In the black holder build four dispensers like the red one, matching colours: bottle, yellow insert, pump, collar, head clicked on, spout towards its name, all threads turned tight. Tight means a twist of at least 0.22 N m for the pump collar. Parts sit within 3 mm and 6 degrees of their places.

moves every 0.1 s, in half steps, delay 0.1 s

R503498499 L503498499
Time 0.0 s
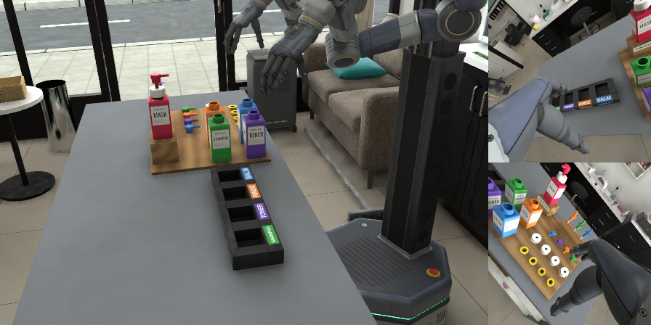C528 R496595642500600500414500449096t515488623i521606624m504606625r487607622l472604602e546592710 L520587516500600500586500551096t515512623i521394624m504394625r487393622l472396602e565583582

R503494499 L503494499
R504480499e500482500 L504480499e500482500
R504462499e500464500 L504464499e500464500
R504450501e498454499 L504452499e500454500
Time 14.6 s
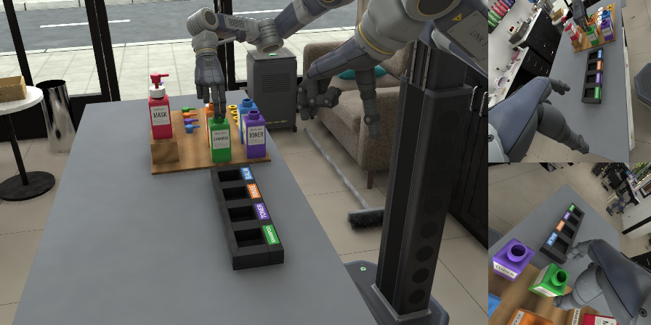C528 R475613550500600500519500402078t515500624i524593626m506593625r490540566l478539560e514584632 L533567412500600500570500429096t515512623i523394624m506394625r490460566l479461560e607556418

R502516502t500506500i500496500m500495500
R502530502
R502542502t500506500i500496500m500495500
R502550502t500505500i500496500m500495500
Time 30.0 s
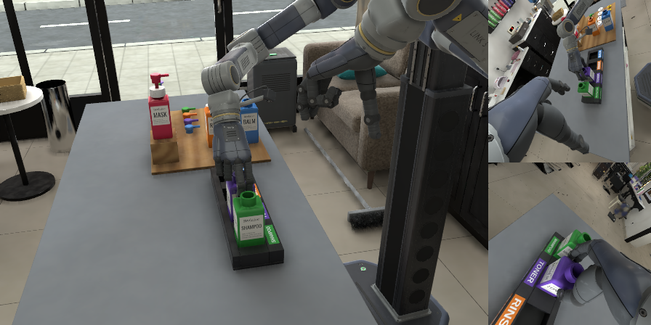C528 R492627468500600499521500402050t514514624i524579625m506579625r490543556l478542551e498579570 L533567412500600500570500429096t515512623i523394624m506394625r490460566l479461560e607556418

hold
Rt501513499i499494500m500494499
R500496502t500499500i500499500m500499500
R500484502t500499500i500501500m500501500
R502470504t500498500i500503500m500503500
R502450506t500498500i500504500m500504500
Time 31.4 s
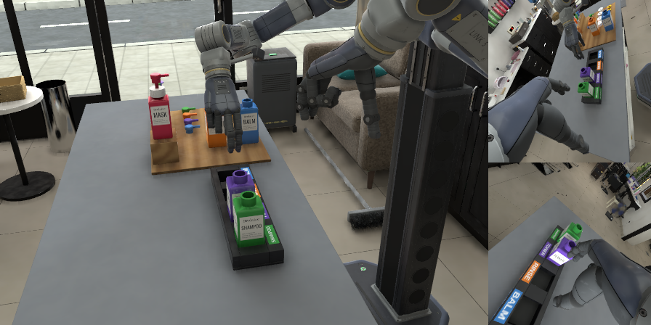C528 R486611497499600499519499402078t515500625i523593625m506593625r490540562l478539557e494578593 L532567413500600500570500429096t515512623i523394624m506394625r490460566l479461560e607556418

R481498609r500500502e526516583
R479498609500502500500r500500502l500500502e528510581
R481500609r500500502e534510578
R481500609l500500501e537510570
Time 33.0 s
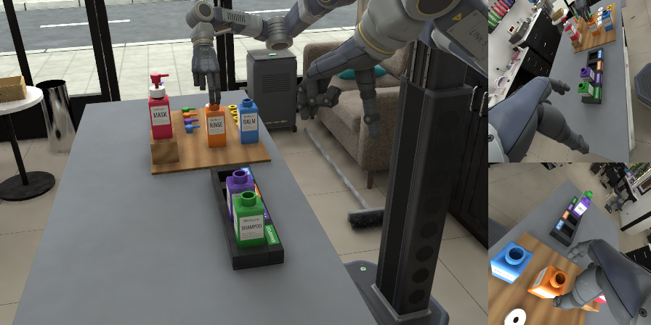C528 R471613574500600500517500401078t515500625i523593625m506593625r490540566l478539559e523584641 L532567413500600500570500429096t515512623i523394624m506394625r490460566l479461560e606556418

hold
hold
hold
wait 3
R504514500500498500500t500504500i500495500m500495500
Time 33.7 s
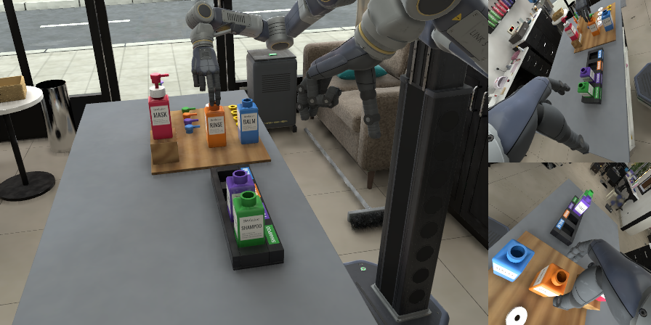C528 R471613575500600500517500401078t515500625i523593625m506593625r490540566l478539559e523584641 L533567413500600500570500429096t515512623i523394624m506394625r490460566l479461560e607556418

R504532500
R502546502500498500500t500504500i500495500m500495500
R502548504t500504500i500495500m500495500
R502542502t500504500i500495500m500495500
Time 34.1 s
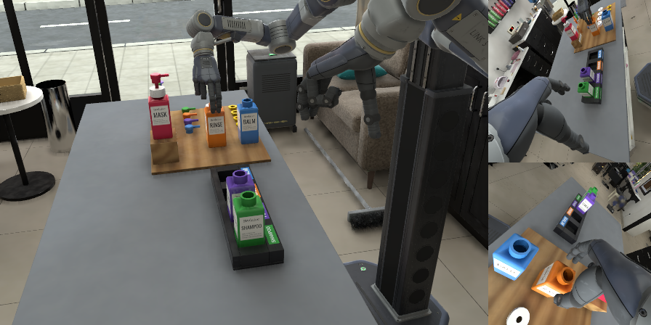C528 R471621575500600500518500402068t515504625i523588625m506588625r490540566l478539559e525587640 L533567412500600500570500429096t515512623i523394624m506394625r490460566l479461560e607556418

R502530500t500504500i500495500m500495500
R502516500t500504500i500495500m500495500
R502506502t500504500i500495500m500495500
Rt500504500i500495500m500495500
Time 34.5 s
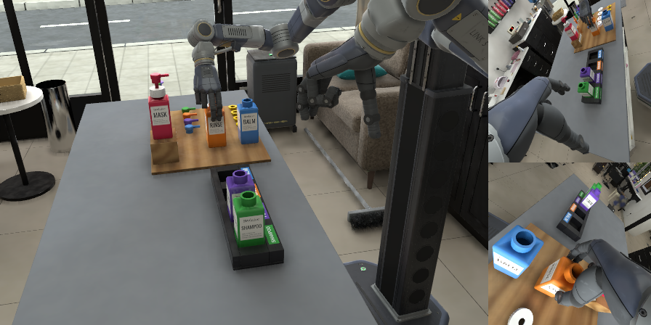C528 R471626575500600501518501402057t515509625i523581625m506581625r490540566l478539559e527590638 L533567412500600500570500429096t515512623i523394624m506394625r490460566l479461560e607556418

Rt500504500i500495500m500495500
Rt500501500i500499500m500499500
Rt500510500i500497500m500496499r500500499l500500499
Rt501520498i499493499m500493498r500500497l501500497
Rt501525496i499489498m500490497
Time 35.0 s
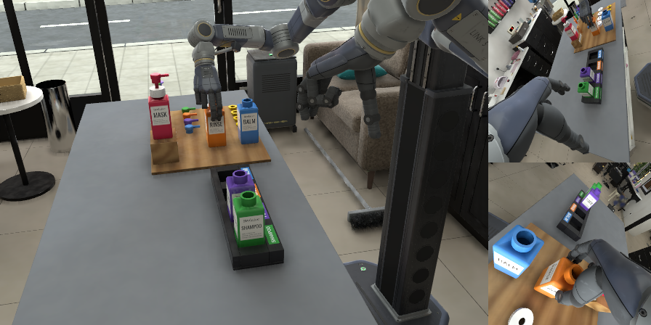C528 R471626575500600501518501402053t515510625i524578626m506578626r490540566l478539559e527590638 L533567412500600500570500429096t515512623i523394624m506394625r490460566l479461560e607556418

Rt501523496m500489497r500500497l501501497
Rt501524496i499487498m500487497r500500497
Rl500500498
Rm499487497r500500497l500500498
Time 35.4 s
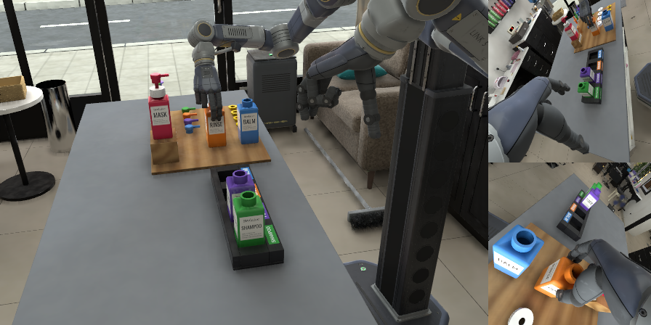C528 R471626575500600501518501402050t515512625i523578625m507578625r490540561l479540555e527590638 L533567412500600500570500429096t515512623i523394624m506394625r490460566l479461560e607556418

hold
R502488500r500501497l500501498
R502476494e488486505
R505466478
R510462458r499501498l500501499
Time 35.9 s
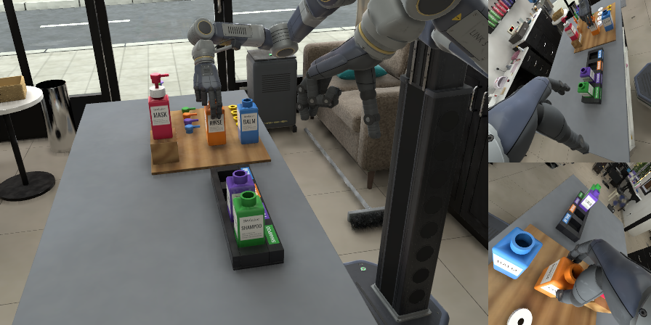C528 R471624574500600501518501402050t515512625i523578625m506578625r490541558l479540553e526589639 L532567413500600500570500429096t515512623i523394624m506394625r490460566l479461560e607556418

R517468433
R520478413
R523482403e458494464
R521484401e454490462
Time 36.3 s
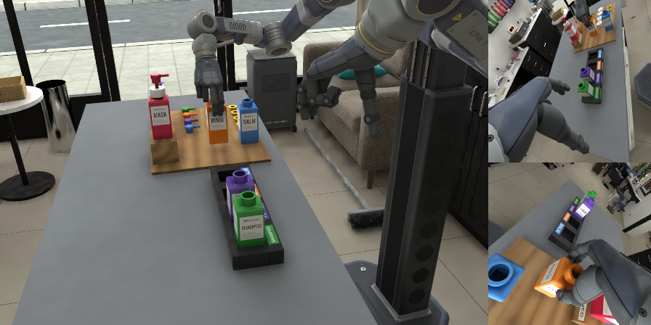C528 R474618560500600501518501402050t515512625i523578625m506578625r490542556l478541551e520588635 L533567413500600500570500429096t515512623i523394624m506394625r490460566l479461560e607556418

R521484403e452490456
R523484403e454492450
R523486403e457490444
R521492403e457490438
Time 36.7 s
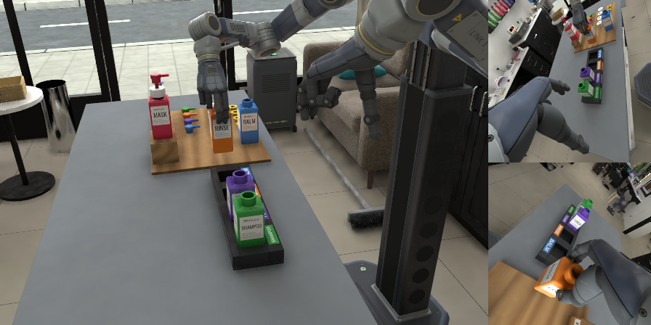C528 R478614538500600501518501402050t515512625i523578625m506578625r490542556l478541551e509585625 L532567412500600500570500429096t515512623i523394624m506394625r490460566l479461560e607556418

R521496403e461490434
R523498403e465490430
R523500403e469488426
R520504407e473488425
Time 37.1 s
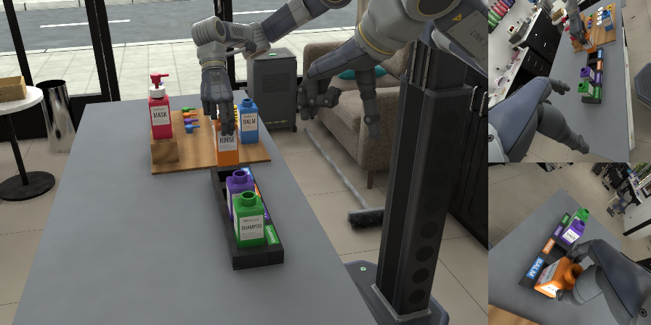C528 R483613516500600501518501402050t515512625i523578625m506578625r490542556l478541551e500583611 L533567412500600500570500429096t515512623i523394624m506394625r490460566l479461560e607556418

R520506417e481490431
R515506429e487490439
R513506445e492492452
R510506458
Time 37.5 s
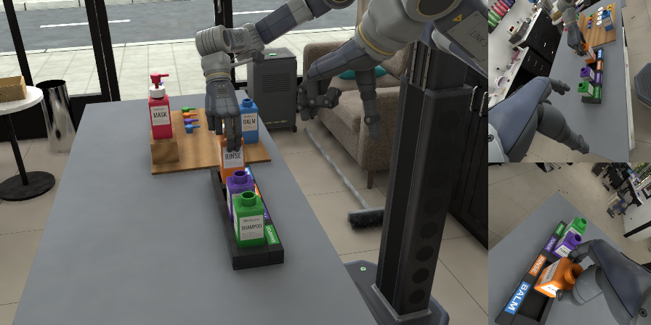C528 R487615497500600501518501402050t515512625i523578625m506578625r490542556l478541551e496580595 L533567412500600500570500429096t515512623i523394624m506394625r490460566l479461560e607556418

R507504474
R505504486
hold
R502500500
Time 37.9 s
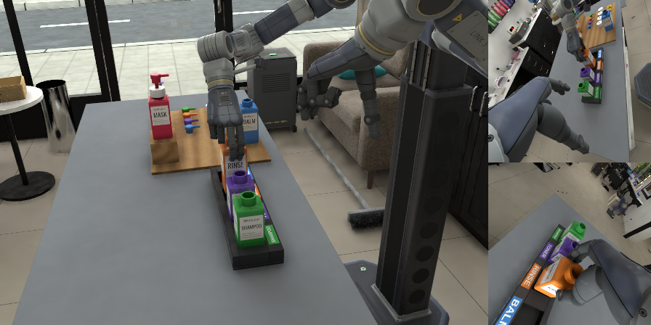C528 R488616490500600501518501402050t515512625i523578625m506578625r490542556l478541551e495580589 L533567412500600500570500429096t515512623i523394624m506394625r490460566l479461560e607556418

R502498502
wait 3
R502498504
R500498506
hold
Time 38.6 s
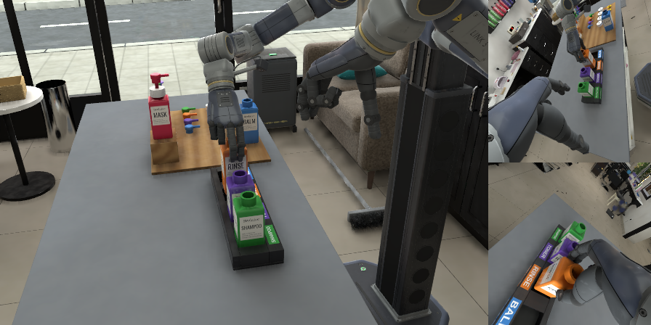C528 R488616490500600501518501402050t515512625i523578625m506578625r490542556l478541551e495580589 L533567412500600500570500429096t515512623i523394624m506394625r490460566l479461560e607556418

hold
R502498502
hold
R502502502
R502506502500498500500
R502512502
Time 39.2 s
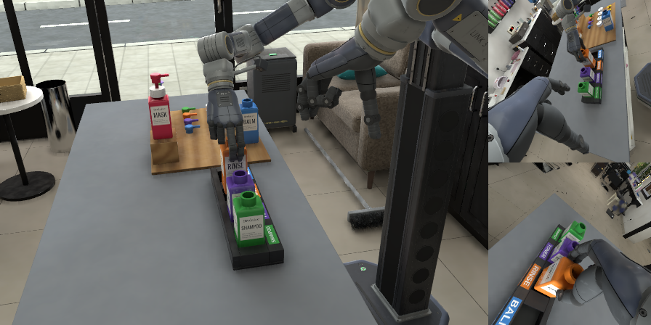C528 R488617490500600501518501402050t515512625i523578625m506578625r490542556l478541551e495580589 L533567412500600500570500429096t515512623i523394624m506394625r490460566l479461560e607556418

R502514500
R502518500
R504522502
R502526504
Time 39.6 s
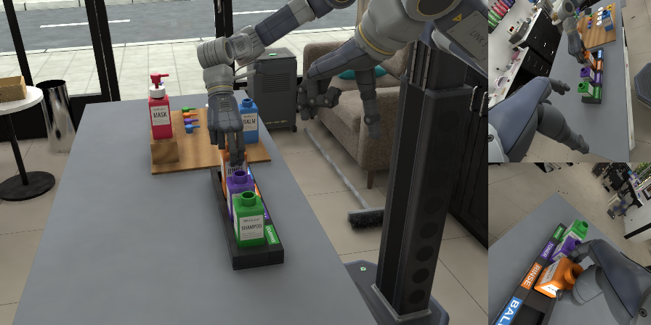C528 R488620490500600501519501402050t515512625i523578625m506578625r490542556l478541551e496581589 L533567412500600500570500429096t515512623i523394624m506394625r490460566l479461560e607556418

R500526504
R502524502
R502518502
R502510502
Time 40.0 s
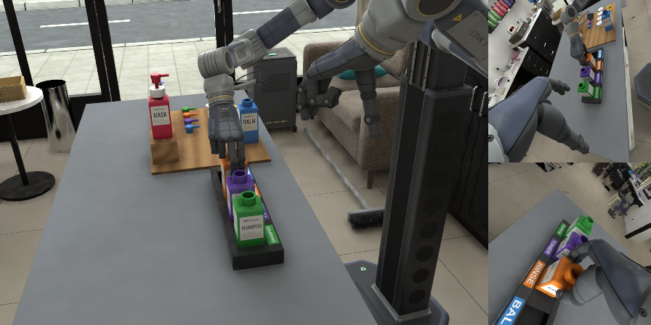C528 R488626490500600501519501402050t515512625i523578625m506578625r490542556l478541551e498584589 L533567412500600500570500429096t515512623i523394624m506394625r490460566l479461560e607556418

R502504502
hold
hold
Rt501512499i500494500m500494499r500501500
R502494502t501500500i500499500m500499500r500500499
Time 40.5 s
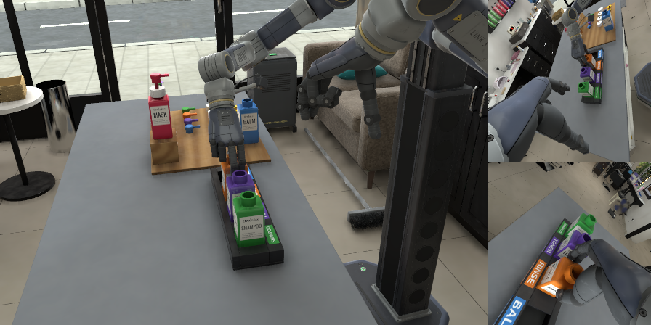C528 R488627490500600501519501402050t515512625i523578625m506578625r490542556l478541551e498585589 L533567412500600500570500429096t515512623i523394624m506394625r490460566l479461560e607556418

R502484504t500499500i500501500m500501500r500499500
R502472504t500498500i500503500m500503500r500499500e490484502
R502454504t500497500i500504500m500504500e484476501
R501440512t500493500i500508500m500509500r500500502l500499501e484474503
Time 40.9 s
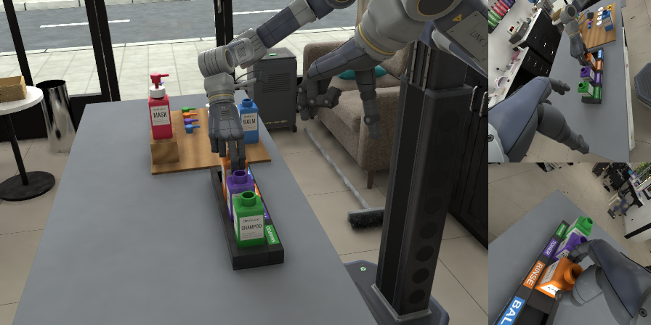C528 R488623490500600501519501402056t516509625i523580626m506580626r490541556l478541551e497583590 L533567412500600500570500429096t515512623i523394624m506394625r490460566l479461560e607556418

R504442540t499490500i500512500m500512500r500500504l500499504e493486530
R507450572t499493500r500499503l500499503e501496558
R508468592r500499506l501498503e512508577
R509484601l501498503e522516581
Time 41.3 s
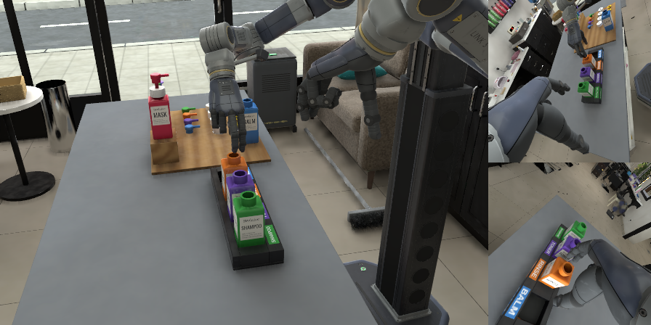C528 R489612500500600500519500402077t515500625i524592626m506592626r490540560l478540555e496580597 L533567412500600500570500429096t515512623i523394624m506394625r490460566l479461560e607556418

R511496605r500500504l501499503e532520584
R511498605500498500500r500500502e540520582
R511500603r500500502l500500502e546518578
R509500603
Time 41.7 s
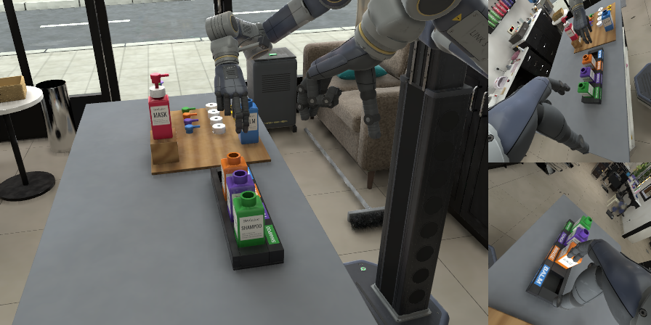C528 R491610523499600500519500402078t515500625i524593626m506593626r490540565l479539558e503584615 L533567412500600500570500429096t515512623i523394624m506394625r490460566l479461560e607556418

R509500605l500501501
R509500605
R511500605
R511502603e567506557
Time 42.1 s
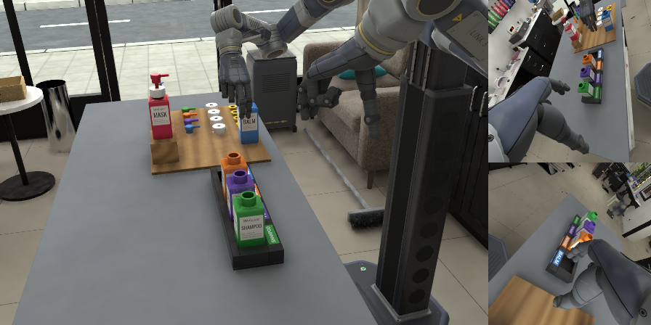C528 R493610545499600500519500402078t515500625i524593626m506593626r490540566l478539559e516588631 L533567412500600500570500429096t515512623i523394624m506394625r490460566l479461560e607556418

R509502603e568500553
R509500603
R510502593
R506504578500498498500
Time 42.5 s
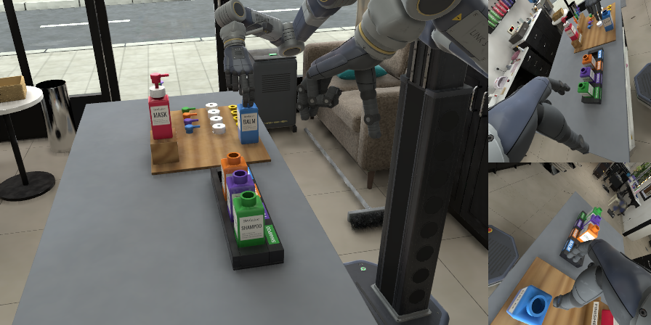C528 R495610566499600500519500402078t515500625i524593626m506593626r490540566l478539559e532590642 L533567413500600500570500429096t515512623i523394624m506394625r490460566l479461560e606556418

R505506560
R504508546
R503510530
R503508518
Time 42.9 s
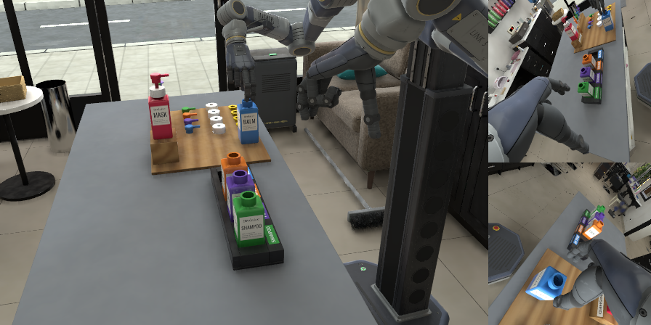C528 R495612578500600499520499402078t515500625i524593626m506593626r490540566l478539559e542591646 L532567413500600500570500429096t515512623i523394624m506394625r490460566l479461560e606556418

hold
R502502502
hold
hold
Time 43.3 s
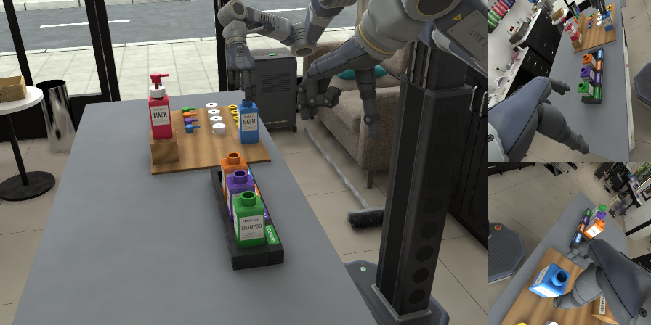C528 R496613580500600500520500402078t515500625i524593626m506593626r490540566l478539559e544591646 L533567413500600500570500429096t515512623i523394624m506394625r490460566l479461560e606556418

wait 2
R502514502500502500500t500503500i500496500m500495500
R502532502e516508497
R502544502500502500500t500503500i500496500m500495500
R502548502500502500500t500503500i500496500m500495500
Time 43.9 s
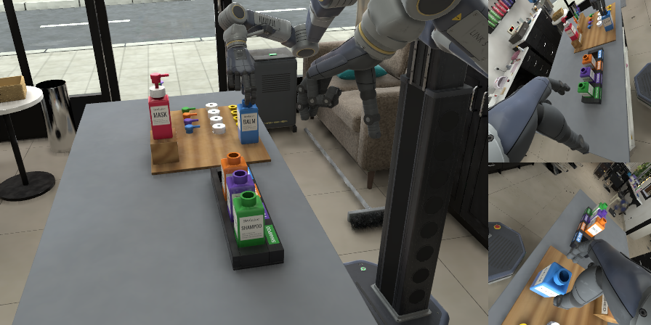C528 R496617580500600500519500402072t515502625i523590626m506589626r490540566l478539559e545592645 L533567412500600500570500429096t515512623i523394624m506394625r490460566l479461560e606556418

R502542500t500503500i500496500m500495500
R502530502i500496500m500495500
R502516502t500503500i500496500m500495500
R500506502i500496500m500495500
